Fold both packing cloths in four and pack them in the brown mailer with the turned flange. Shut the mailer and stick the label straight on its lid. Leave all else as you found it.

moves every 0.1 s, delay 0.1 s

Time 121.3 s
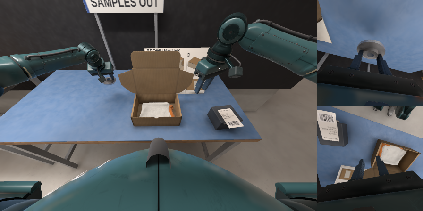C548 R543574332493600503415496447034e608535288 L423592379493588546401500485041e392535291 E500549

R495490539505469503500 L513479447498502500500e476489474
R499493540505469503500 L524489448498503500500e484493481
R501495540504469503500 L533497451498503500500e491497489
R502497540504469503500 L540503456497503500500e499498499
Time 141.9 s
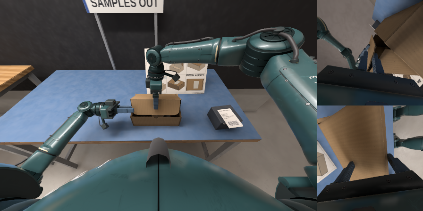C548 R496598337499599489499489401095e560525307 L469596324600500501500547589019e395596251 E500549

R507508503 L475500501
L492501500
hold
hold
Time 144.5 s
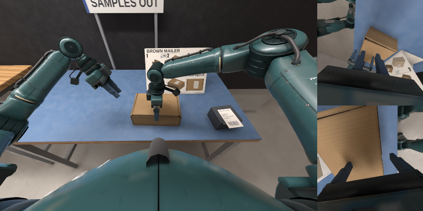C548 R497609331500600499500499400110e563527307 L454582335549587492490515598030e390565282 E500549

L500497515504504516500e510475519
R500502499 L500497515504504516500e511472519
R501485499e500490498 L500497516504504516500e513474517
R501466498e503479496 L500497515504504516500e514476515
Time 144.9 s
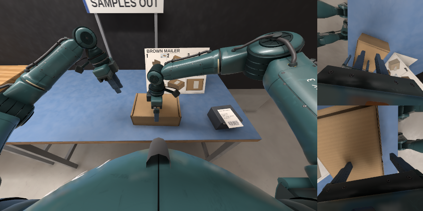C548 R497611331500600498500498400110e563528307 L454581342526596495494507600030e395555290 E500549

R500453499e505475495 L499496512504504516500e513475514
R500455499e504478495 L498497509504504516500e512476511
R500471500 L498499506503502510500e507486506
R500489500 Le502494502
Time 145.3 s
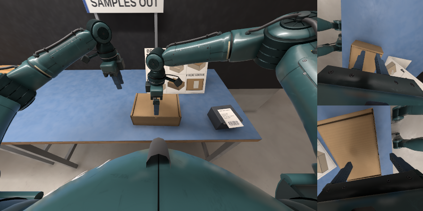C548 R497595331500600497500497400110e564518305 L454580347503600499499501600030e400545296 E500549

L500500500500500500500
hold
R502500500500500500460
R513501498500500500460
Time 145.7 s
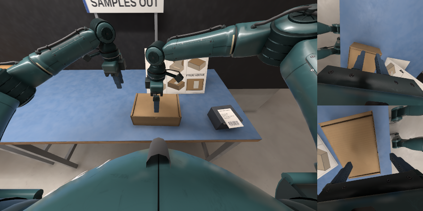C548 R497592330500600497500497400110e565517305 L454579347500600500499500600030e401543297 E500549

R528502497501499500460 L500501500
R544503496505498501460
R555503496510497503460e558493480
R558503496516495506460e568493470
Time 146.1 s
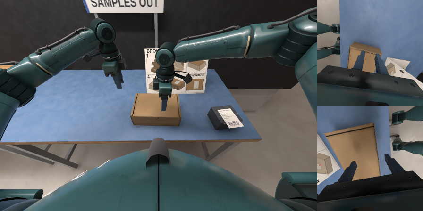C548 R508593329499600500501500400078e576517302 L454580347500600500499500600030e401543297 E500549

R558502496521493508461e572498460
R558502495523492509500e574508450
R557501493524492509500e572518439
R555501491523492508500
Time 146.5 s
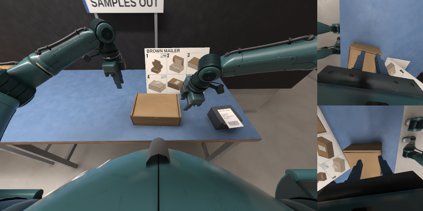C548 R532594327487596526509528404042e605516286 L454580347500600500499500600030e401544297 E500549

R553500490522493508500
R552500491522494507500
R551500490522494507500
R546501489520494507500
